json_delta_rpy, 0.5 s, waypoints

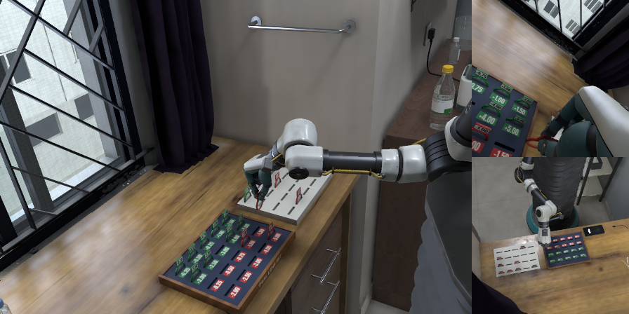R 460 -433 874, 7 -3 -100, 87 -49 8, 0, tips 15 36 125, 17 50 125, 7 44 67, -9 41 59, -21 40 54. Base. Camera 315 503 1531, 18 -85 -50, -98 -15 -9

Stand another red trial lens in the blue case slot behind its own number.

{"arm": {"position": {"x": -14.7, "y": 89.6, "z": -28.6}, "rotation": {"roll": 0.2, "pitch": 0.1, "yaw": 0.1}, "thumb": {"thumb_x": 0.9, "thumb_y": 7.7, "thumb_z": -2.2}, "index": {"index_x": 0.0, "index_y": -2.0, "index_z": 0.0}, "middle": {"middle_x": 0.0, "middle_y": 1.0, "middle_z": -1.0}, "ring": {"ring_x": 0.0, "ring_y": 0.1, "ring_z": -0.2}, "little": {"little_x": 1.1, "little_y": -0.2, "little_z": 0.8}}}
